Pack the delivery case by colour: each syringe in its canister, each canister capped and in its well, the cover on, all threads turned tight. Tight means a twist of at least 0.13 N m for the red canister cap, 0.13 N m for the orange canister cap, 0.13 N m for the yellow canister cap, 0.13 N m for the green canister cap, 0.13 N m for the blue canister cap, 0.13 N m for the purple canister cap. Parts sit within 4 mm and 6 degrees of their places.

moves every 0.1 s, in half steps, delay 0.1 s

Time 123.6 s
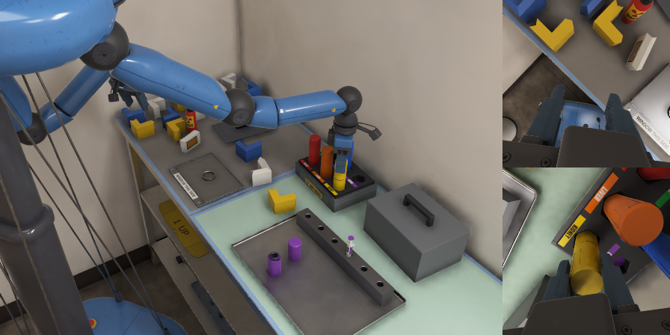C538 R561742555499600500525501597035e485673533 L400724623514594531591500459050e333707566

R498496501500588500500
R498496501500602500500
R500496502500608500500
R500496502500610500500
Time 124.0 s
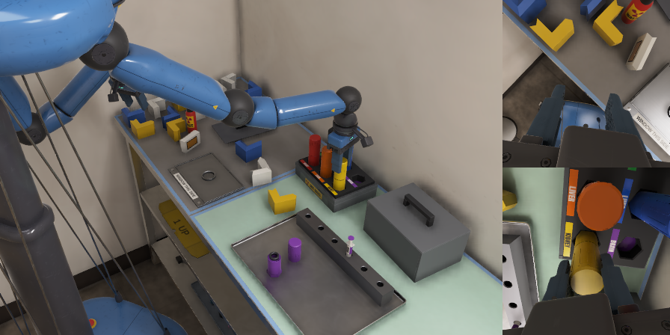C538 R561742555500600500576500565035e485673533 L400724623514594531591500459050e333707566

R500496502500610500500
R500496502500610500500
R500496500502610500500
R500496500502610500500
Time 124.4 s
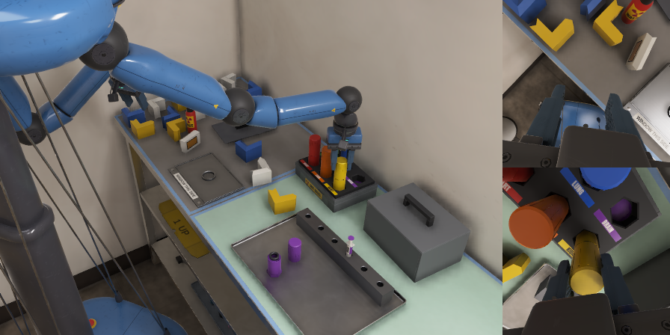C538 R561742556499600499599501486035e485672533 L400724623514594531591500459050e333707566

R500496500500610500500
R500496502500610500500
R500496500500610498500
R500496500500610498500
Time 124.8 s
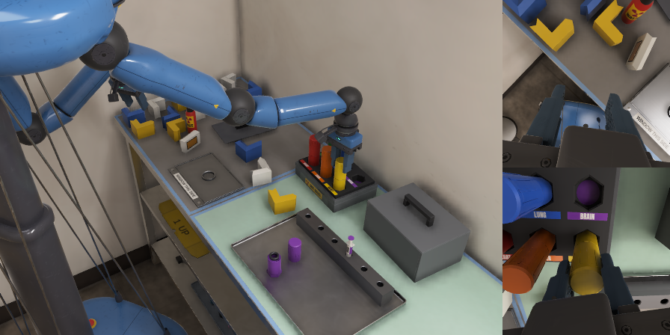C538 R561742556499600500564500424035e485672533 L400724623514594531591500459050e333707566

R500496500502610500500
R500496500502610500500
R500496500500610498500
R500496500500610498500
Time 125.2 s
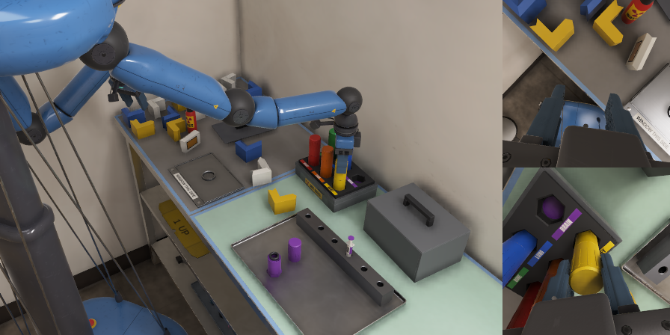C538 R561742555500600500476500403035e485672532 L400724623514594531591500459050e333707566

R500496500500610498500
R500496500500610498500
R500496500500610498500
R500496498500606498500
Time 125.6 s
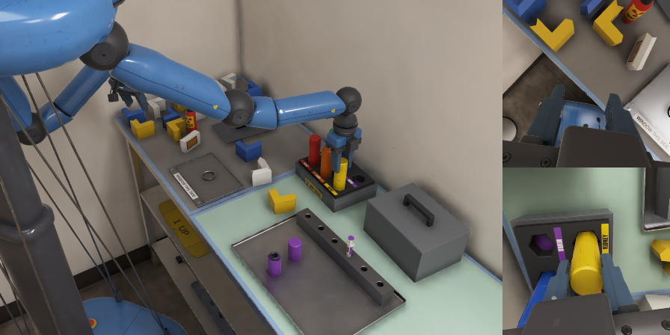C538 R561742555500600500411500454035e485673532 L400724623514594531591500459050e333707566

R500496498500598498500
R498496500500574498500
R500496500500548498500
R500496500500526498500
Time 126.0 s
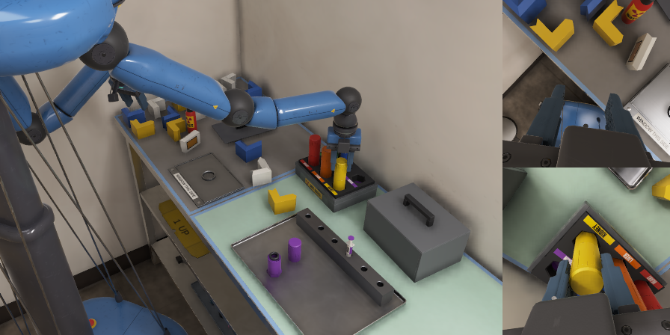C538 R561742555500600499402500520036e485673533 L400724623514594531591500459050e333707566

R500496500500512498500
hold
hold
R500496500500490498500
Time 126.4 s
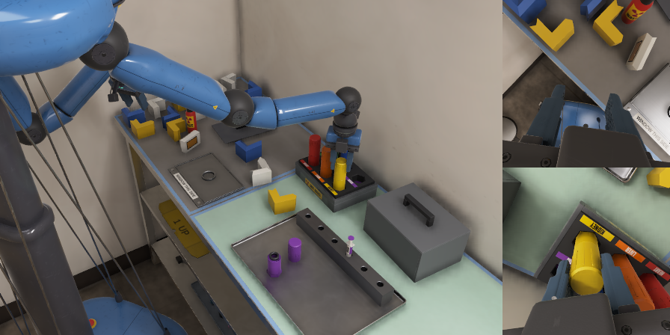C538 R561742555500600499404500529036e485673533 L400724623514594531591500459050e333707566

R500500500500476498514
R500500498500480500500
R500500498500492500500
hold
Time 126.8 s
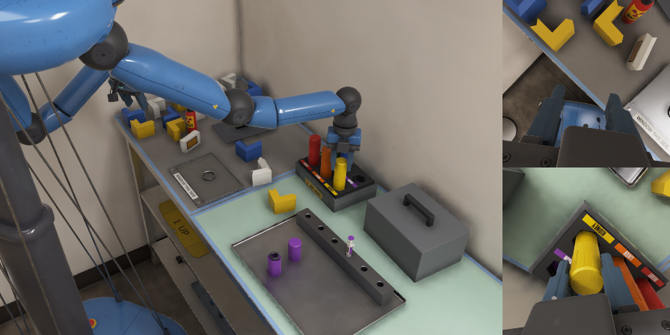C538 R561742555500600500402500518038e485673533 L399724623514594531591500459050e333707566

hold
hold
hold
hold
R498498500
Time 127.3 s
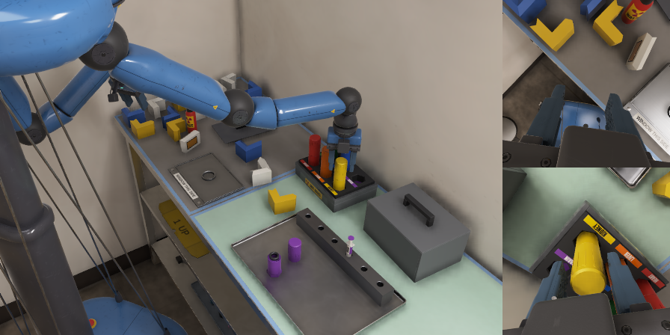C538 R561742555500600500402500517050e485673532 L400724623514594531591500459050e333707566

R500486500
R500470500
R500452500500496500500
R499444498498488500488
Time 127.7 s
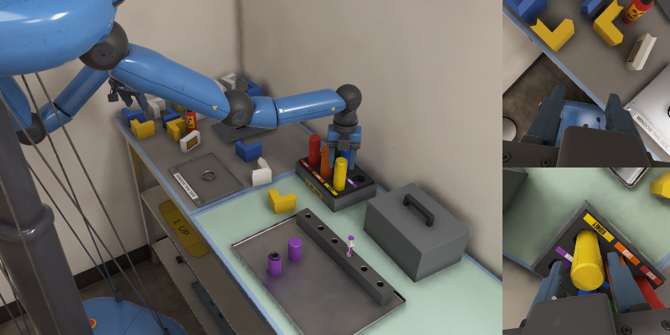C538 R561739555500600500402501517050e484673532 L400724623514594531591500459050e333707566

R501446494492470500500
R507458489485452500500
R516474479480436499500
R525490467478422496500
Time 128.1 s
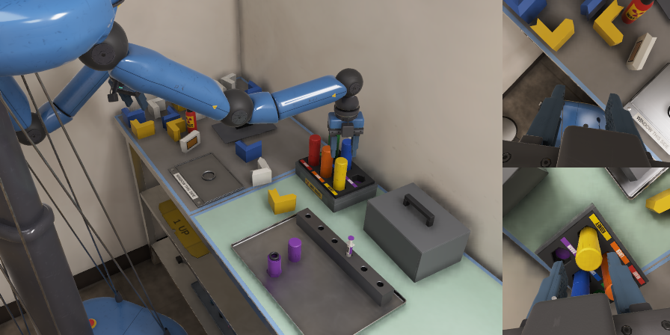C538 R561729554501600496400501501049e485673533 L400724623514594531591500459050e333707566

R534500457477416492500
R538508450478414488500
R538512448481412485500
R540512450484410481500
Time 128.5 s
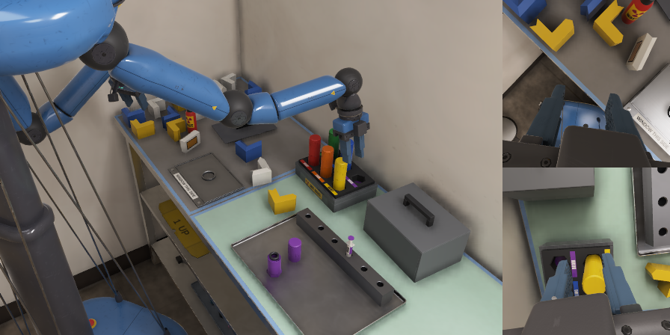C538 R569728545515597482422500438038e483675532 L400724623514594531591500459050e333707566

R541514451487410478500
R541514453491412477500
R539514454496412476500
R538514456498414477500
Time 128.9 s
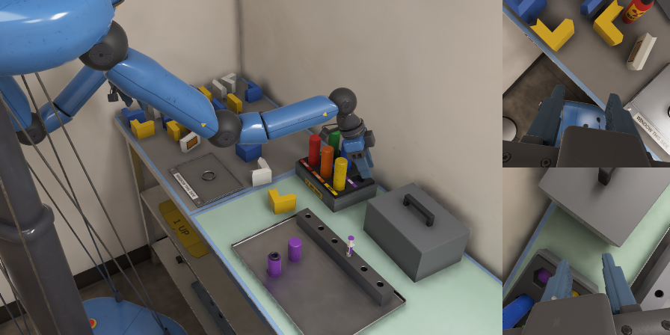C538 R578731534540591492479501402038e476684524 L400724623514594531591500459050e333707566

R535512459502420478500
R530508464505428481500
R521506474506446485500
R514504485504466491500
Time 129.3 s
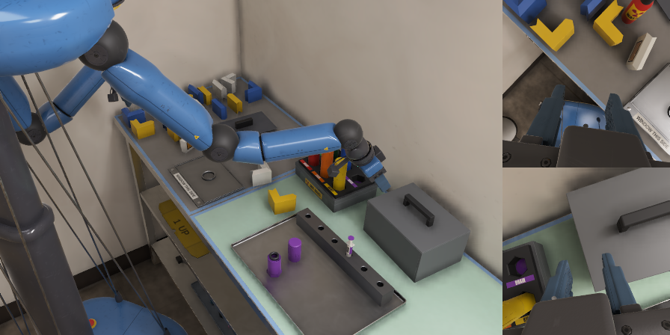C538 R585734525551584522539500408038e476686512 L400724623514594531591500459050e333707566

R506502493501484496500
hold
hold
R498500501500500500500
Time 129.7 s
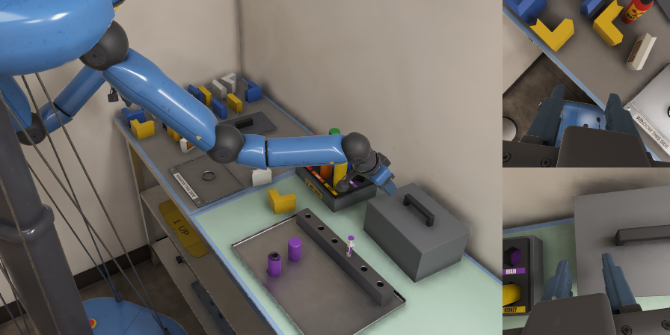C538 R588734523550581531553500415038e478684509 L400724623514594531591500459050e333707566

B499501500
B492503500
B479505500
B464508500
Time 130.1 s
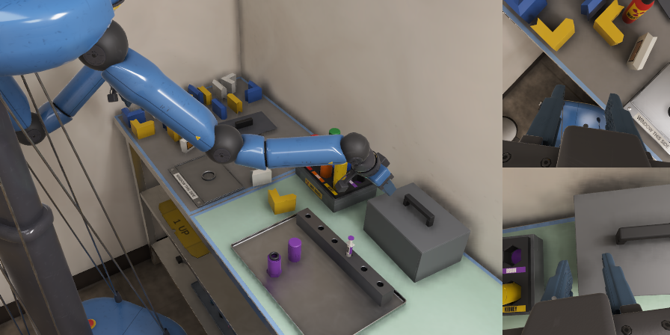C538 R587735523550581531553500415038e477684508 L399725623514594531591500459050e332707565

B453511500
B446513500
B444514499
B447513499
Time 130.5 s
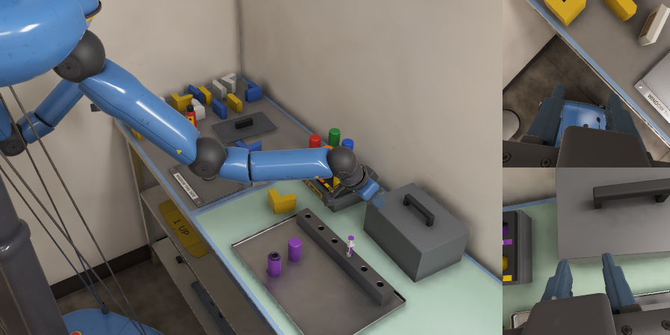C538 R577735510550581531553500415038e465684492 L389725610513594531591500459050e320707550

B455511500
B466508500
B479505500
hold
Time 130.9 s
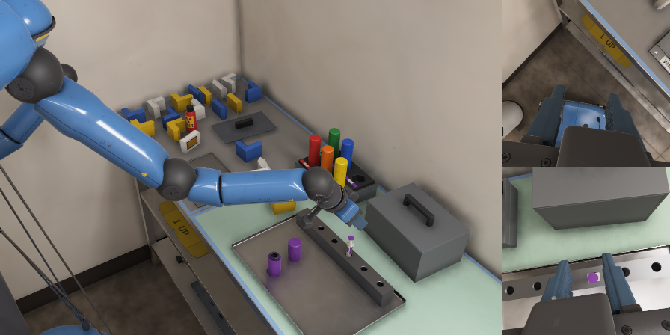C538 R560733489550580531553500415038e452684475 L373724589514594532591500459050e307707532

hold
hold
hold
hold
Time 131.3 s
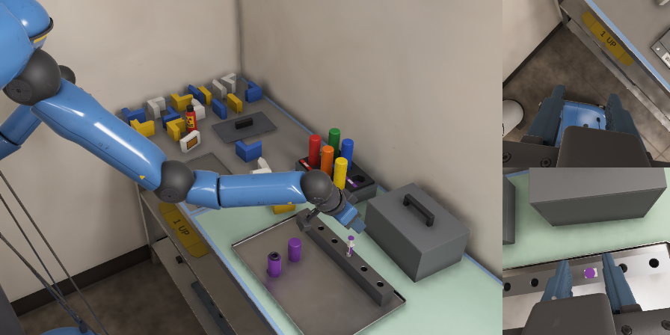C538 R560734489550581531553500415038e451684474 L373724589514594531591500459050e306707531

hold
hold
hold
hold
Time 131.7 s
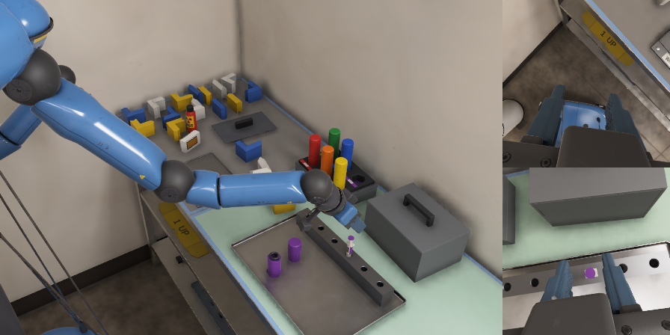C538 R560734488550581531553500415038e451684474 L372724588514594531591500459050e306707531

hold
R503512505501500496500
R503524503504500493500
R500542502507500489500
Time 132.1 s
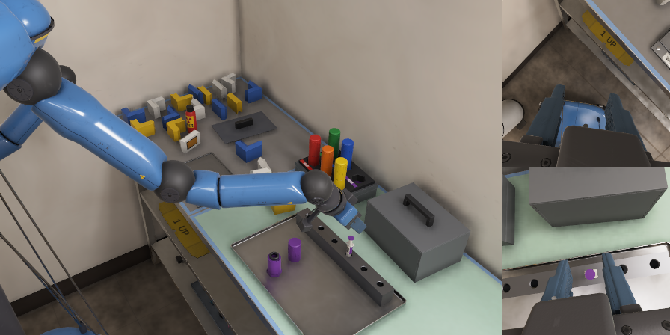C538 R561735489551580531553500415038e451684474 L373724589514594531591500459050e306707531

R500556500507500487500
R500564500506500491500
R502560500503500497479
R502546500
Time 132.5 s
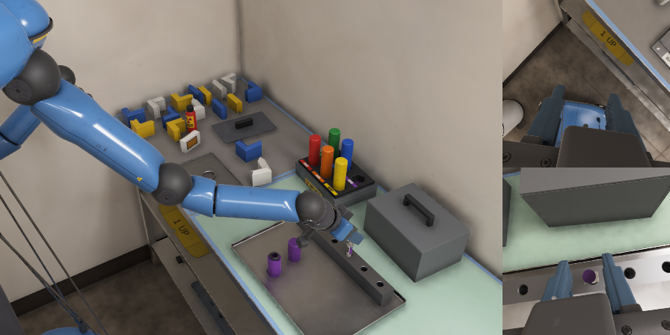C538 R561747489557574535553500415038e450685473 L372724588514594531591500459050e306707531

R500530500
R498514500
hold
hold
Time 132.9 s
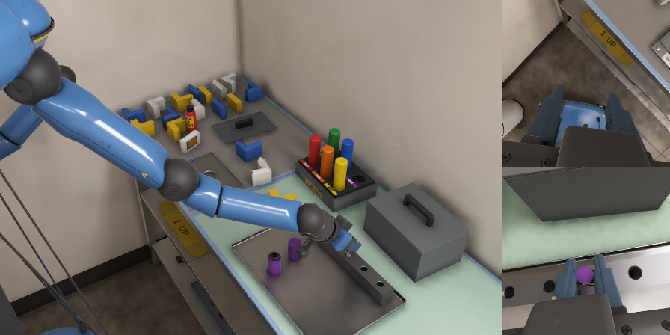C538 R561754489557574535553500415020e453682473 L373724588514594531591500459050e306707531

R500502500500500502495
hold
hold
hold
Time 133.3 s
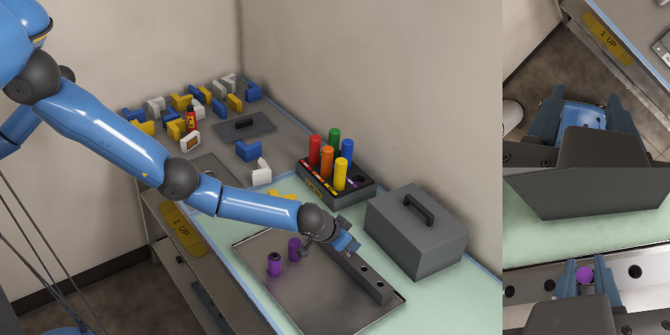C538 R561754489557575535553500415020e453681473 L372724588514594531591500459050e306707531

R498484500
R498466500
R500444500
R494428500500498498500
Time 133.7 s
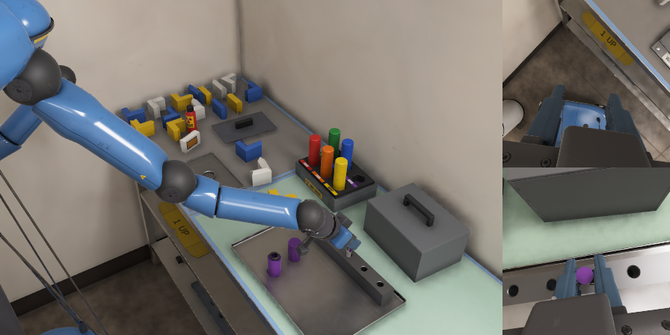C538 R561751489556575535553500415020e451684473 L373724588514594531591500459050e306707531

R468434498500494498500
R435452496500488500500
R405470492500482500500
R385482491502476500500
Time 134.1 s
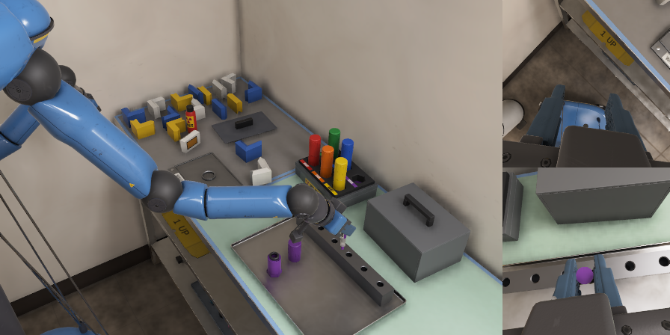C538 R554737489555575537556500417020e441692473 L373724588514594531591500459050e306707531

R376488493502474500500
R378490494500476500500
R382494493500478500500
R394500494501478502500
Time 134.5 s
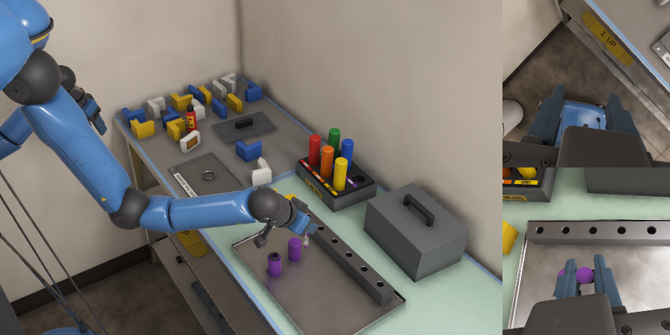C538 R531734487549574545568500427020e421702472 L373724588514594531591500459050e306707531

R427512496501484502500
R461520498500490500500
R484516500
hold
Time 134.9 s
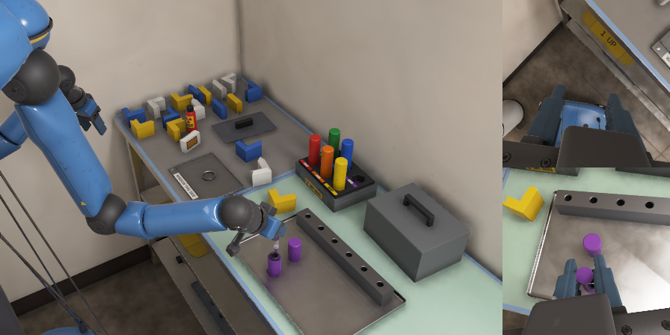C538 R511736486542574552578500437020e409706472 L372724588514594531591500459050e306707531

hold
hold
hold
hold
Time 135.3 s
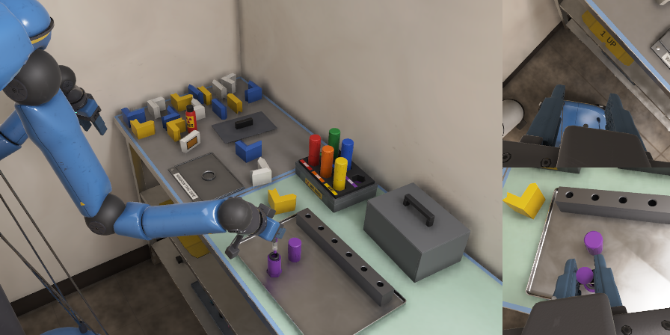C538 R510737485542575552578500437020e409706472 L373724588514594531591500459050e306707531

hold
R500500498
hold
hold
hold
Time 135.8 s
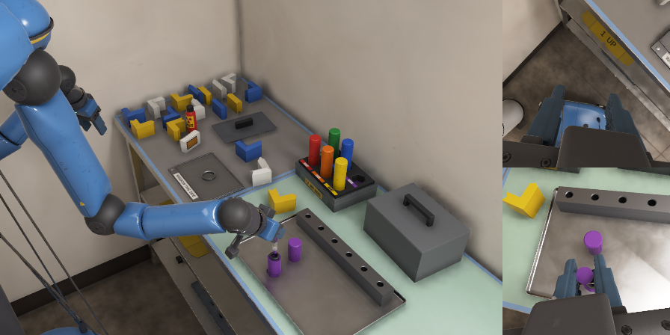C538 R510737485542575552578500437020e409706472 L373724588514594531591500459050e306707531

R500500500505500497500
R500500500510500494500
R498500500510500492500
R500502500510500492500
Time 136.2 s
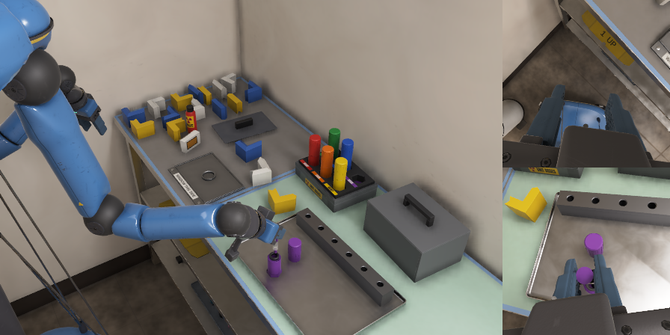C538 R510737485544571555578500437020e408706472 L373724588514594531591500459050e306707531

R500510500
R500522500
R500532500
R498546500
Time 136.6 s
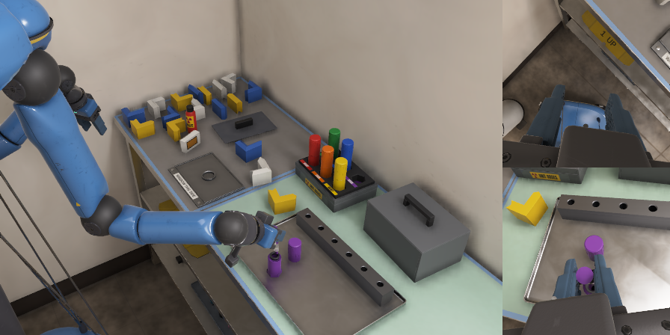C538 R510738485546567558578501437020e407707472 L373724588514594531591500459050e306707531

R498568501
R500582506
R507550504
R500528500500500502517
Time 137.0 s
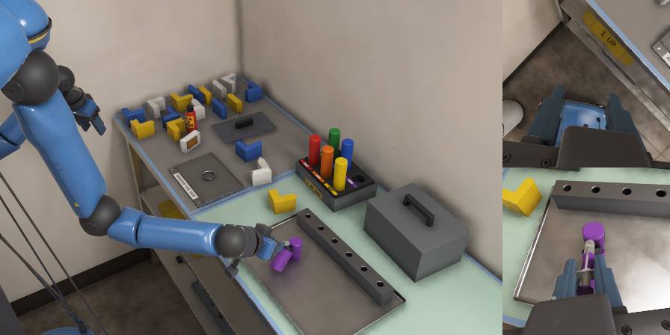C538 R510749485546567558578501437021e406707472 L372724588514594531591500459050e305707531

R496514499
hold
hold
hold
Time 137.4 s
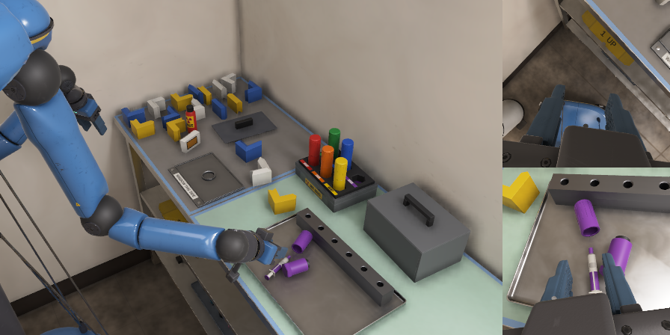C538 R510752485546567558578501437038e406707472 L372724588514594531591500459050e306707531

hold
hold
hold
R500496500
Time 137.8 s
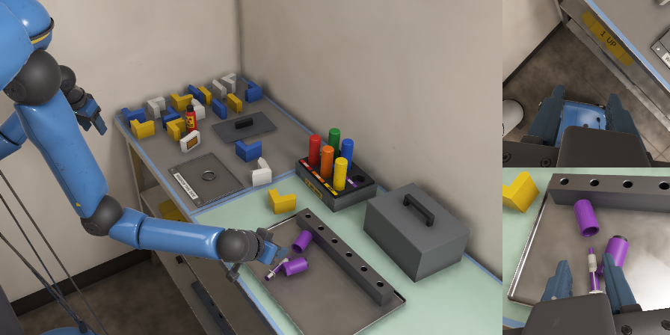C538 R510753485546567558578501437038e406707472 L373724588514594531591500459050e306707531

R498484500496500501500
R500470500490498506512
R503460503477494519500
R512460509463490530500
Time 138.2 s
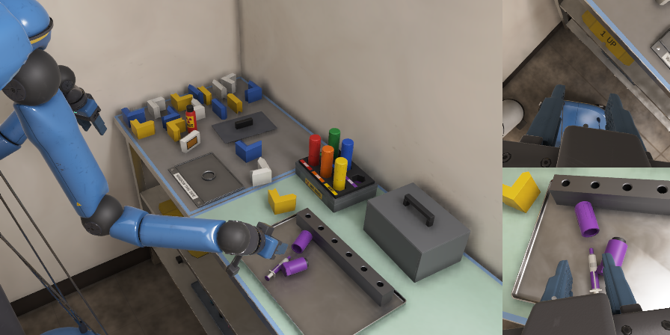C538 R510749485544570556578500438038e407707472 L372724588514594531591500459050e306707531

R527482523454488534500
R541508535448486534500
R548528539448486534500
R546538537451488531500
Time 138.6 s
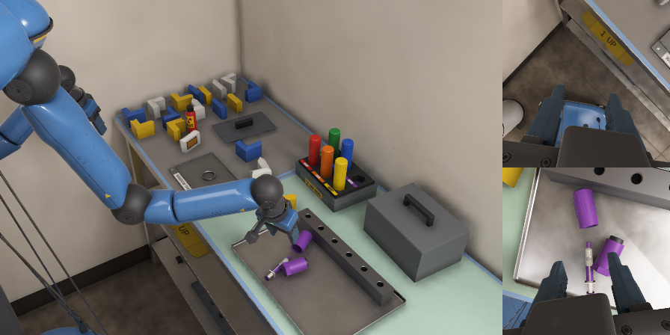C538 R517746491517595527584500446050e424701475 L373724588514594531591500459050e306707531

R530538526459492523500
R514530512471494515500
R501516502486496507500
hold
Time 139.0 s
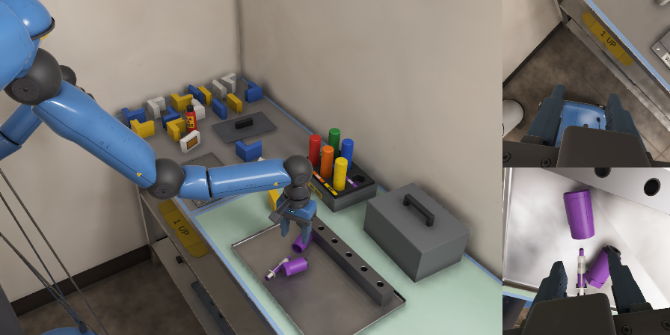C538 R523754496500600501587500451050e443690484 L373724589514594531591500459050e306707531

R498498500500500500500
hold
hold
R500502500
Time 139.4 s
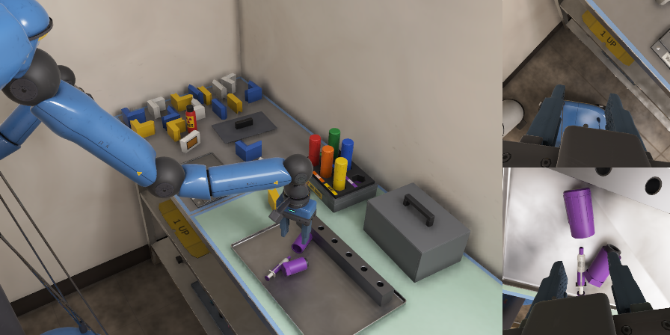C538 R523754496500600500587500451050e444689485 L372724588514594531591500459050e305707531

hold
hold
hold
R500500500
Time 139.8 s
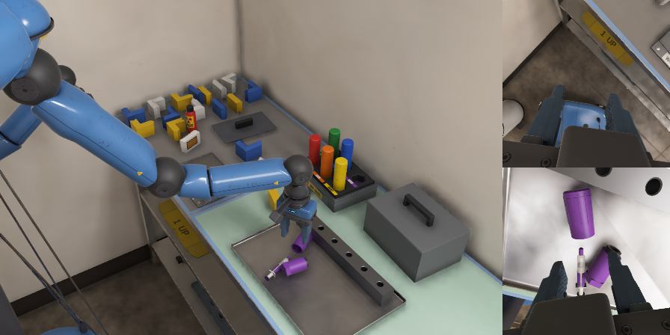C538 R523754496500600500587500451050e444690485 L373724588514594531591500459050e306707531

hold
R500500500
hold
B501500499
B505498497
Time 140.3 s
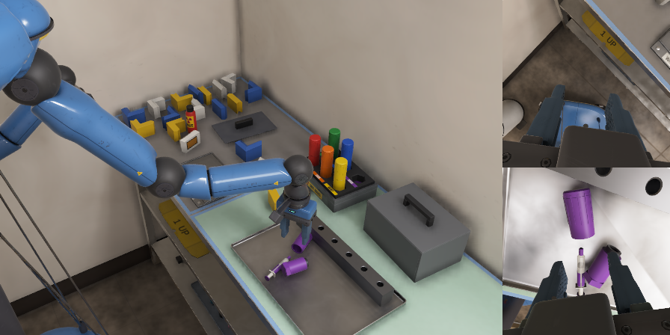C538 R523754496500600500587500451050e444690485 L373724588514594531591500459050e306707531

B512496493
B519493490
B524491487
B528489484
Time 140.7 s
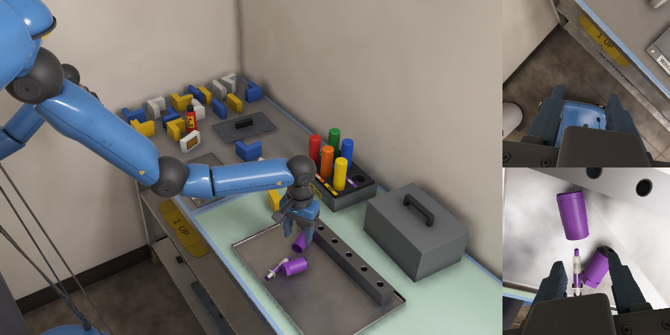C538 R526753495500600500586500450050e447690486 L377724590515594531590500457050e310707535

B531489482
B533488481
B534487480
B533487480
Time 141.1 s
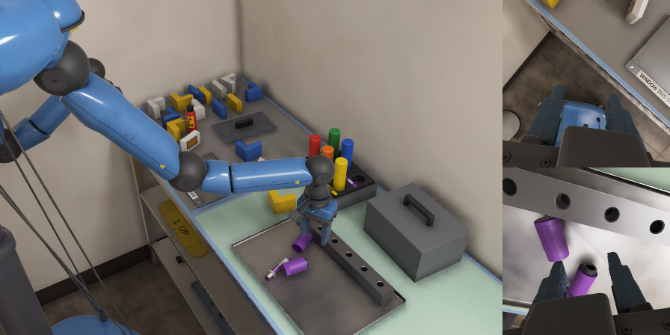C538 R537754496500600500584500445050e458690490 L394724599516594530588500452050e323707546

B532488481
B530489483
B527490485
B522492487
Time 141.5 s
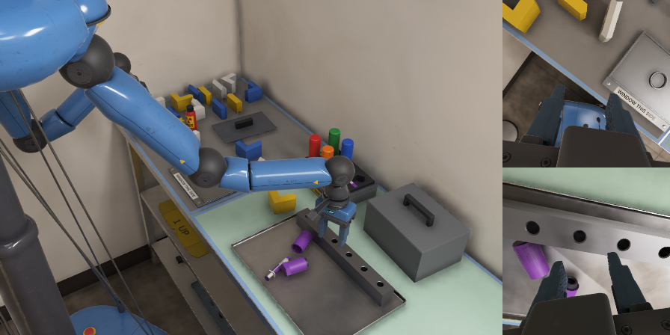C538 R549754494500600500580500440050e469690493 L412724606518594529585500447050e338707558

B517494490
B511496493
hold
hold
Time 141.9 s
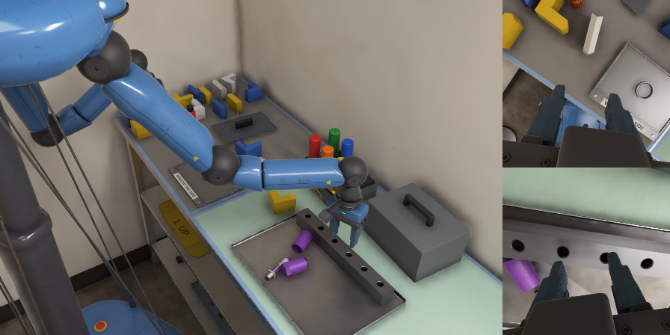C538 R555755493500600500578500438050e475690495 L423725609518594528583500445050e347707563

hold
hold
hold
hold
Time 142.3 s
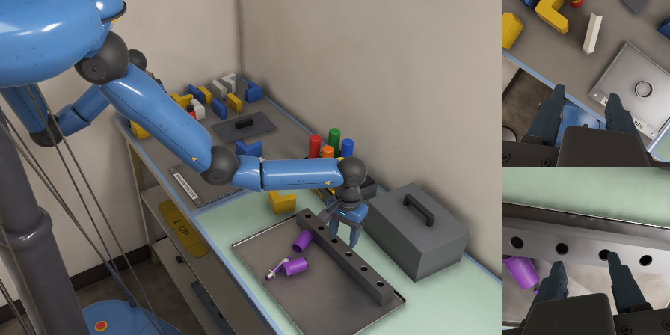C538 R555754493500600500578500438050e475690495 L422724608519594529583500445050e346707563

hold
hold
hold
hold
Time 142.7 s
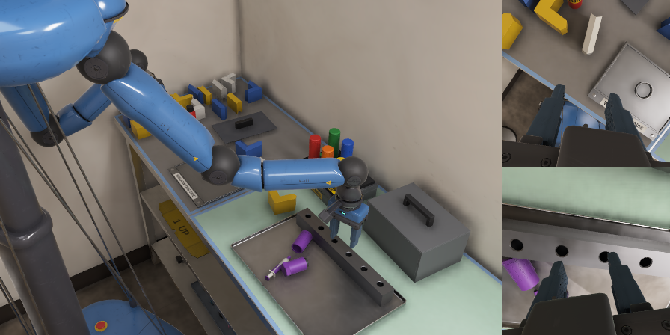C538 R555754493500600500578500438050e475690495 L422724609519594529583500445050e347707563

R496498499502514499500
R492500498503530497496
R484504496504554493500
R479504495506578491500
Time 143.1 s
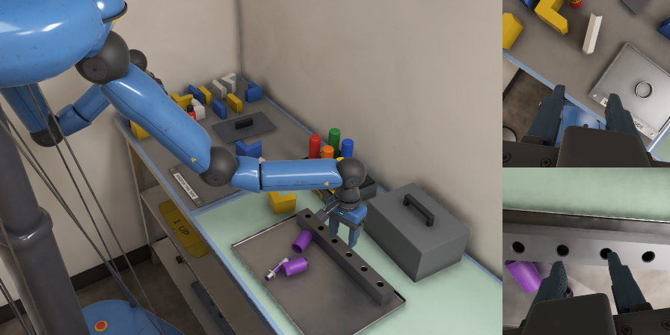C538 R554754493501600501571500429050e474691494 L422724609519594529583500445050e347707563

R475504494507592489500
R475504492503598486500
R473504491500602484500
R473504491498602485500
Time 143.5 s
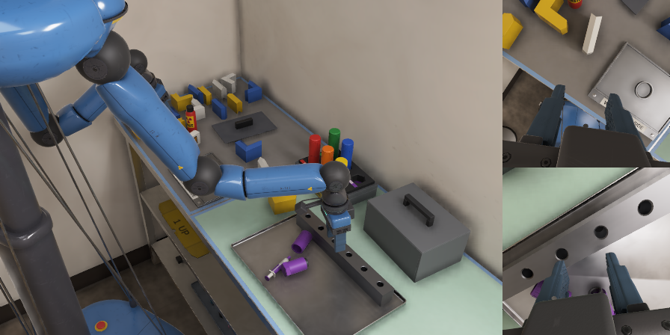C538 R549755491511599501512500401046e463698494 L422724609519594529583500445050e347707563

R473504491497602487500
R473504491493602486500
R472504489490602489500
R472504489490602491500
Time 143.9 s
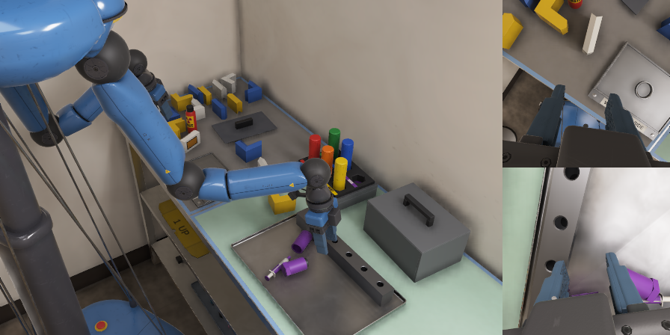C538 R544756490517598488446500416046e453702497 L422724609519594529583500445050e347707563

R470504488487602493500
R469504490484602496500
R469504492486602498500
R467504492485602500500
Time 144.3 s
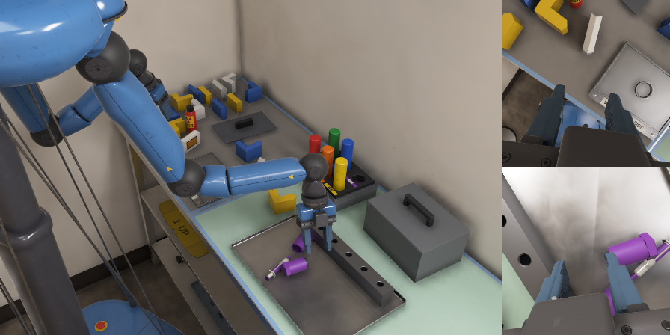C538 R536757487504594467401499488046e455701499 L422724609519594529583500445050e347707563

R467504494486602505500
R467502494488600507500
R468502494490596508500
R472502497492588508500
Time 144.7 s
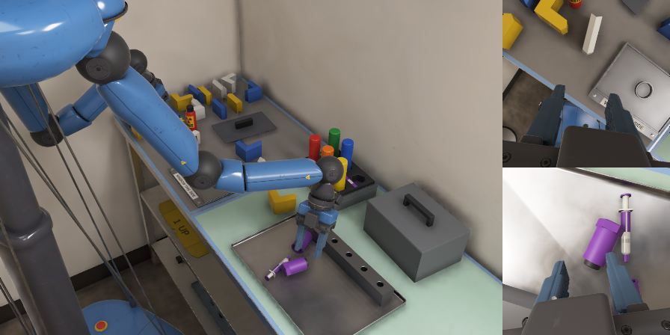C538 R529758485473590466420499561046e466696499 L422724609519594529583500444050e347707563

R480500499494564509500
R488500499497540505500
R494500500500520502500
hold
